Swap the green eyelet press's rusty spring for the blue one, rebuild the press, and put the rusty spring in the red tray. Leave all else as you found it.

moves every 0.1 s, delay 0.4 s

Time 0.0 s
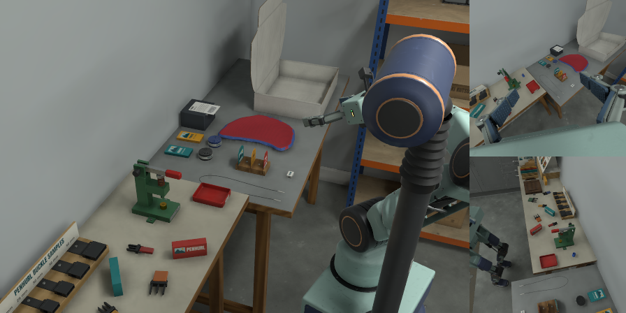C535 R563678564446549568576495564138e608629430

hold
B505500505
B518499518
B533498532
B542498540
B541499538
B529499528
B511499512
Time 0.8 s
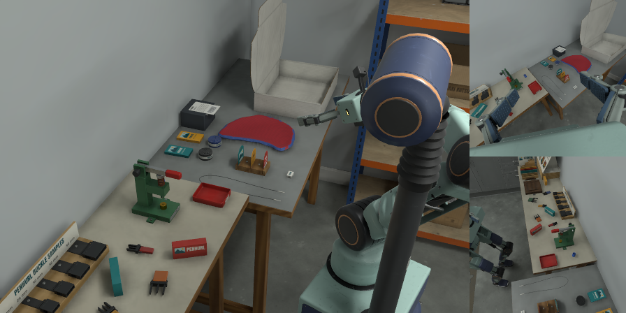C535 R556678566443549566574495567138e606629433

hold
hold
hold
hold
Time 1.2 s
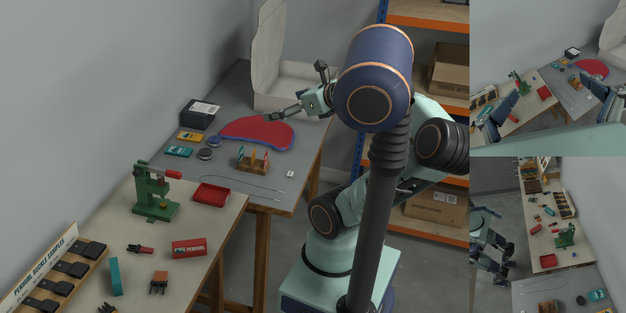C535 R534678572437550560567495574138e597628445

hold
R492505499499499499460
R482511499498497497460
R471517499497496495460
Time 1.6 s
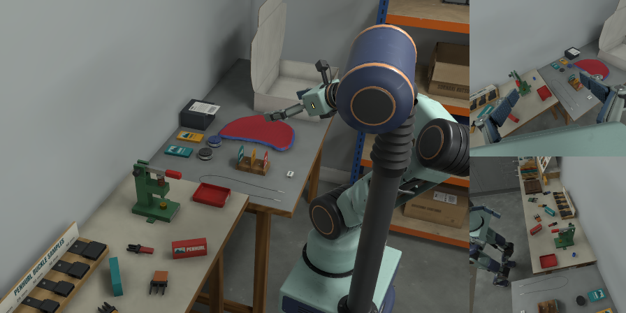C535 R535678572437549560567495574138e598629445

R464521499496495494460
R458525498495494494460
R455526498495493493460
R454527498494493493460e481482541
